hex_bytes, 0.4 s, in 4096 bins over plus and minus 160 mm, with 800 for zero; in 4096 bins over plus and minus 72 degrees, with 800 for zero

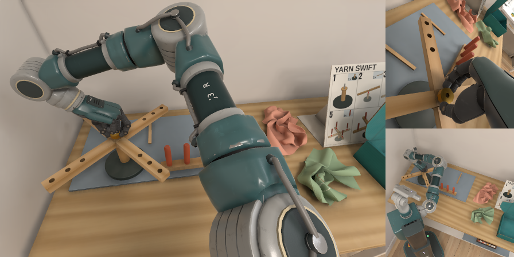R -232 395 404, -1 100 0, 97 0 24, 22, tips 13 27 124, 23 64 125, 6 64 125, -10 43 56, -22 41 51. Base. Head -58 43. Camera 556, 0 69 73, 100 0 0

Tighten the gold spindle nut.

7FE7F780080B7FE80CC947CB73683480B83981580284D820800800800800800800800800800800800
